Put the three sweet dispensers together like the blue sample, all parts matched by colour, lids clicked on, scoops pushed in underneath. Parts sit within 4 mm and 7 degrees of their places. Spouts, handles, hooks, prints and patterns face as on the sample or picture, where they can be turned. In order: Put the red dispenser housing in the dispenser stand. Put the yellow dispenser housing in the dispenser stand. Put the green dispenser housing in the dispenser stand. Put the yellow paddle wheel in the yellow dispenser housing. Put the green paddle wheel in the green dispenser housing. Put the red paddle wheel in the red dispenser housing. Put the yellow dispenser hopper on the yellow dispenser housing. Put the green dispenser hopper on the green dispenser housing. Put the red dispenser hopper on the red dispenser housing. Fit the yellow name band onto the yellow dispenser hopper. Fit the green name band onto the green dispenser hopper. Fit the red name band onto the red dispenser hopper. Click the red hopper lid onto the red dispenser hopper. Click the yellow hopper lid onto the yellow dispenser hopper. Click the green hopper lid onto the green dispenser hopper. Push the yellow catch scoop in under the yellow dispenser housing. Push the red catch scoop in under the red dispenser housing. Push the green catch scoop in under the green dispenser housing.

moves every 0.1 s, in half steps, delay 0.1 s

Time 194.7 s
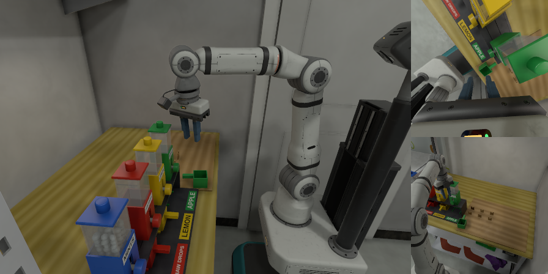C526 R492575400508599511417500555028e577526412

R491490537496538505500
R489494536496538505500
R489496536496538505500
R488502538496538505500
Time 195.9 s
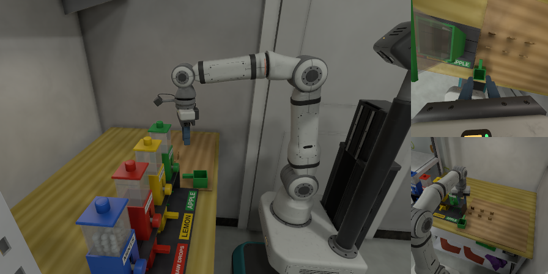C526 R486592421501600499477501597028e577526416

R500602500
R500582500
R503558499
R503530499
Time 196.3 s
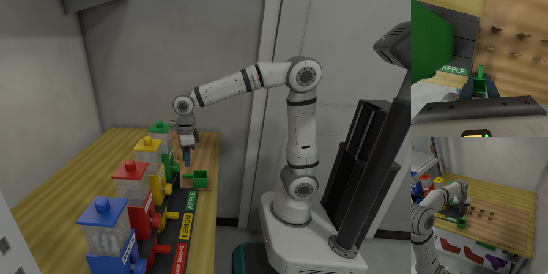C526 R486613421501600500478501597028e573527416

hold
hold
hold
hold
R496518501500502500500
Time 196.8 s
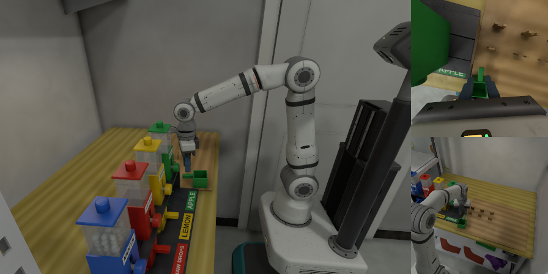C526 R486617421500600500477500597028e572527416

R493538502
R494546505
R497540503
R500534500
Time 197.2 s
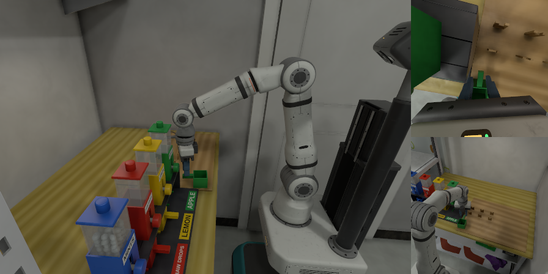C526 R485624421500600500478501598028e568528417

R500530500501500503492
R500520500
R500510500500500500500
R500504500500500500492
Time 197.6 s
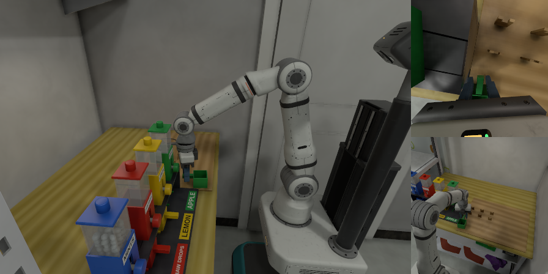C526 R485630421499600500478500598023e567528417

R500500500500500500500
R500500500500500500494
R500500500
hold
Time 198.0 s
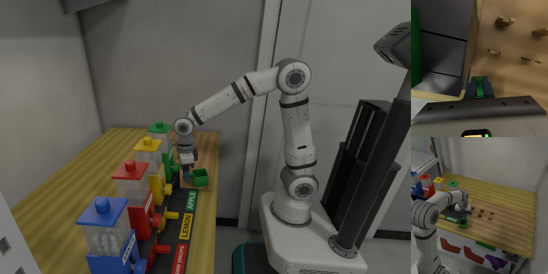C526 R485630421500600500478500598014e566529417

hold
R500472500500500500495
R500440500
R502410501
R500394500
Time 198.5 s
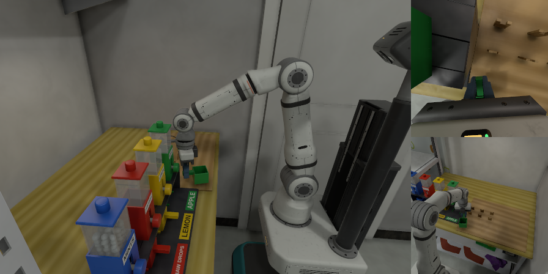C526 R485624421500600500478500598013e569528416

R500386500500496500500
R504390499500490500500
R509406499501480498500
R511426499501468498500
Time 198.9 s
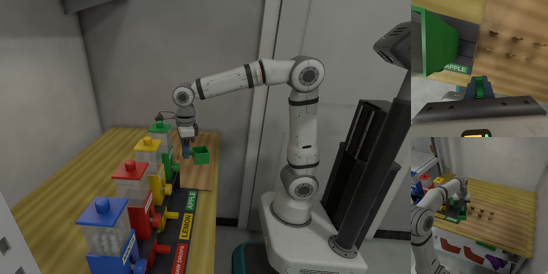C526 R485601421499600500475500597013e576526416

R511450499498462499500
R513468498498460499500
R513478498500460500500
R514482496500460500500
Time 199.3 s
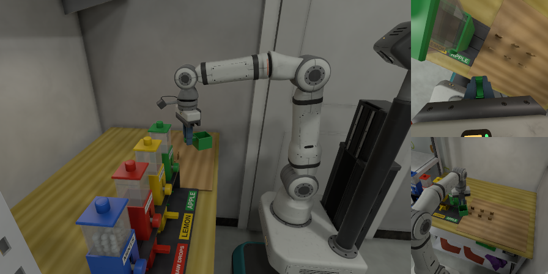C526 R488590421500600500451500587013e580526416

R514486494500462500500
R513490493500462500500
R513494493500460500500
R513496493500460500500
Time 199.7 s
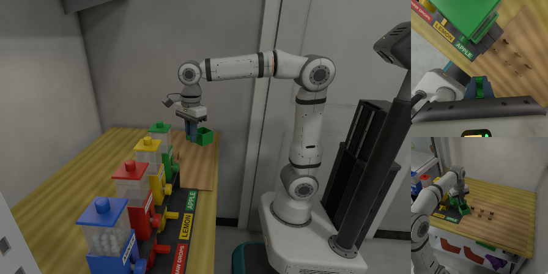C526 R491586420500600500426500567013e583525416

R513498492501460498500
R513500492501462498500
R511504491498462499500
R512506489498462499500
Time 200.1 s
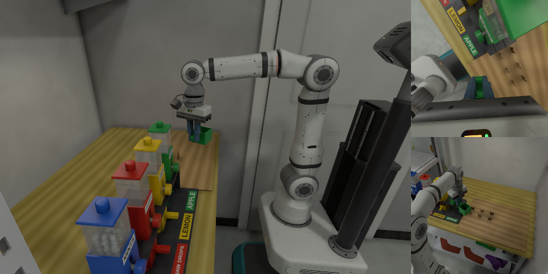C526 R493586418500600500411500546013e585525415

R512508489500460500500
R512510487500460500500
R512510487500460500500
R512514487500462500500
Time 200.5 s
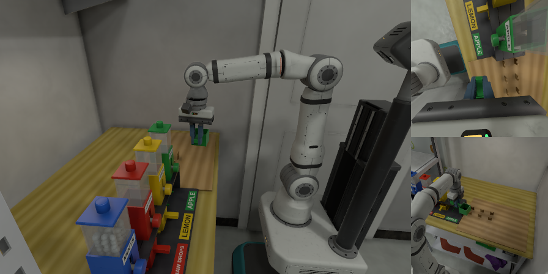C526 R496588416500600500401500515013e588525415

R512516487500462500500
R512518487500460500500
R511518487500460500500
R511520487500462500500
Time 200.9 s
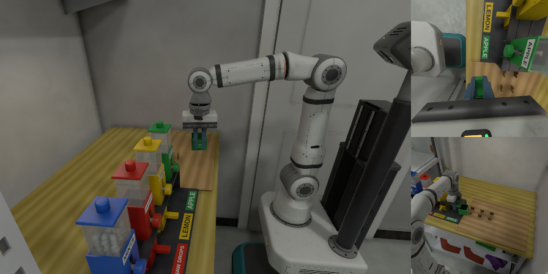C526 R498591413500600500401500489013e590525415

R511522485500462500500
R511524485498460499500
R511526485498460499500
R511526485500462500500
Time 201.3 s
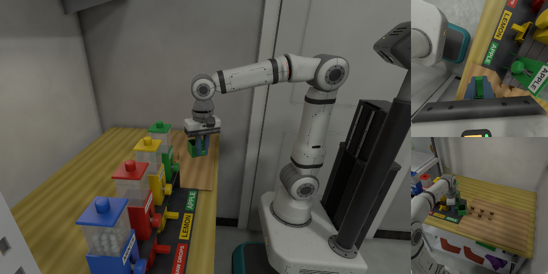C526 R501597410500600500409500458013e592525415

R512526483500462500500
R512528483500460500500
R510532482500460500500
R512532483500462500500
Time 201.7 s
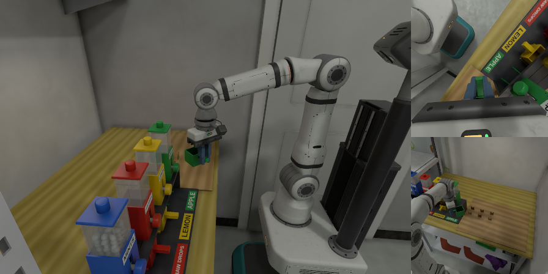C526 R503602406500600500423500436013e593525415

R512532483500462500500
R510532482499460502500
R508534482500460500500
R508536482498462499500
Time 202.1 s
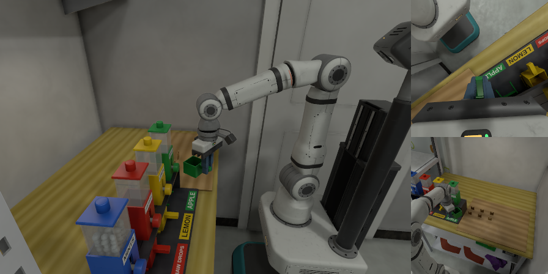C526 R505609403500600500445500417013e593525415

R505538483498462499500
R503538482500460500500
R495540482500462500500
R490542484500464500500
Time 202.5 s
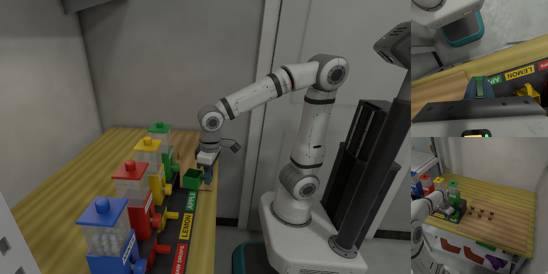C526 R506617399500600500471500404013e591525415

R480538490499472502500
R475530494499482502500
R482516498
hold
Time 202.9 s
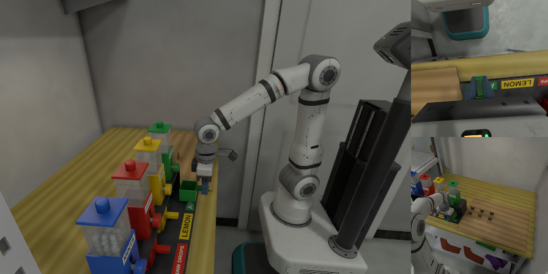C526 R502626396500600500492500400013e583526413

R500498500500500500500
hold
R497502501
R491506501
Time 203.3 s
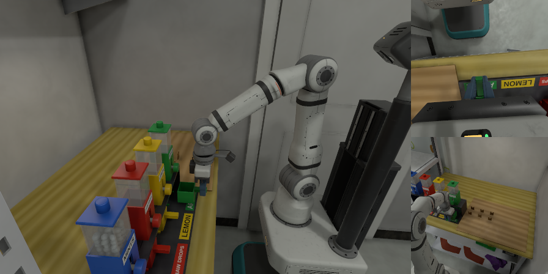C526 R501626396500600500492500400013e582526413

R484512503
R486516504
R493514502
hold
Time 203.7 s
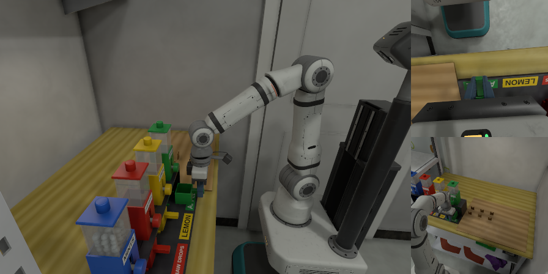C526 R499628397500600500492500400013e579526412

R498502499500500500513
hold
hold
hold
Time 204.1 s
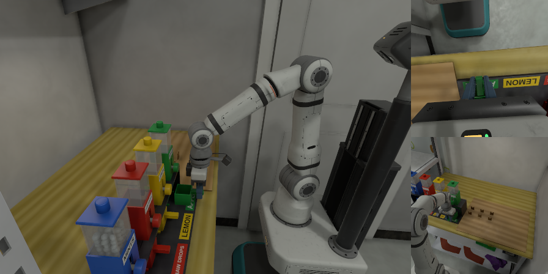C526 R499629397500600500492500400026e578526412

hold
R500500500501500509500
R500500500502500520500
R502500501502500528500
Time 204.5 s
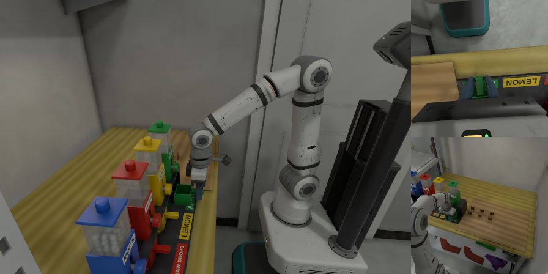C526 R498629397498600500492500400026e579526412

R500500500502498532500
R500500500504500535500
R500498500504500535500
R500498500502500532500
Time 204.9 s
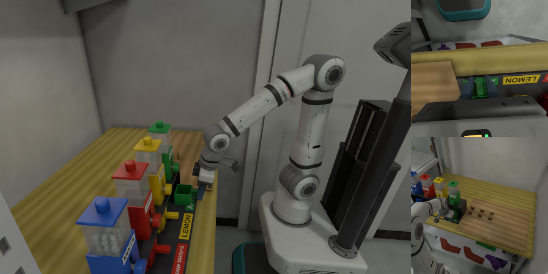C526 R499630397475597502492500400026e590525414

R500498500501500530492
R500498500502500526500
R500498500502500521500
R500498500500500513492
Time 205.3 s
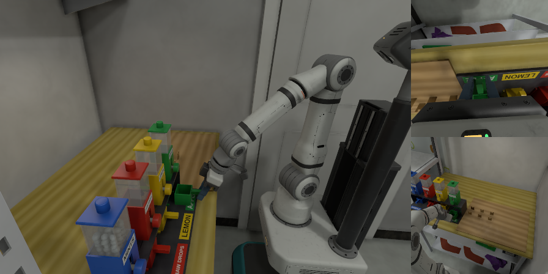C526 R499629397455589504492500400023e598525417

R500498500501500504492
R500500500500500500494
hold
hold
